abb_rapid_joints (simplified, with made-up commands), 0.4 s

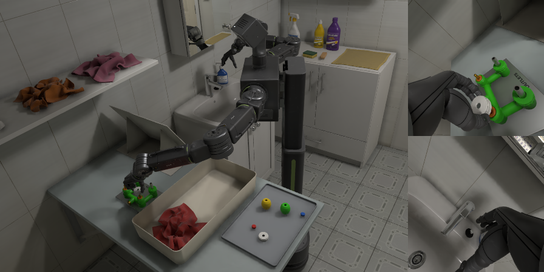R joints 92 130 -82 127 -100 64 -155, 273 -536 207, 0 0 -100, 90 -43 0, 81, tips 13 -10 103, 18 89 104, 3 90 105, -11 90 102, -24 88 86. L joints 98 76 -114 72 120 -44 -38, 540 505 102, 0 -1 -100, -93 37 0, 31, tips 14 -17 104, 20 -60 105, 5 -61 105, -9 -36 47, -18 -35 43. Torso joints 742. Base. Camera -35 1464 1038, 22 -80 -55, -98 -18 -11
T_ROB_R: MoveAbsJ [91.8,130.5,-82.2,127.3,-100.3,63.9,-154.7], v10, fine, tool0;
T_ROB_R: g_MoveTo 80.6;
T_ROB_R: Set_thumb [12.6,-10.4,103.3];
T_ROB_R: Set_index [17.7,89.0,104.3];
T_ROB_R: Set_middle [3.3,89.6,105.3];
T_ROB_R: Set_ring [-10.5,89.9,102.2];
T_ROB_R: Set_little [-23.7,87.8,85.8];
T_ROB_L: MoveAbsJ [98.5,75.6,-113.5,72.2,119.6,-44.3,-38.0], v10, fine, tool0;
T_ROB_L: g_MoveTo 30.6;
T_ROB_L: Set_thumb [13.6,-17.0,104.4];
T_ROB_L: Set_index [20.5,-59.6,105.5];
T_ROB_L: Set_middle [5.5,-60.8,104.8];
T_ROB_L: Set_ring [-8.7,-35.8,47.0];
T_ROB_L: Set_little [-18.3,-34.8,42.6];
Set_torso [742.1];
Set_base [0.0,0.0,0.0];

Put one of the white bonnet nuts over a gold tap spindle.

T_ROB_R: Set_thumb [12.5,-10.3,103.3];
T_ROB_L: MoveAbsJ [92.3,71.5,-107.9,61.6,132.2,-54.5,-62.6], v150, fine, tool0;
T_ROB_L: g_MoveTo 16.1;
T_ROB_L: Set_thumb [14.0,-28.1,102.3];
T_ROB_L: Set_index [18.8,-53.5,104.3];
T_ROB_L: Set_middle [5.4,-55.9,103.2];
T_ROB_L: Set_ring [-9.0,-35.3,46.7];
T_ROB_L: Set_little [-18.0,-34.8,42.5];
Set_base [0.1,0.0,0.0];
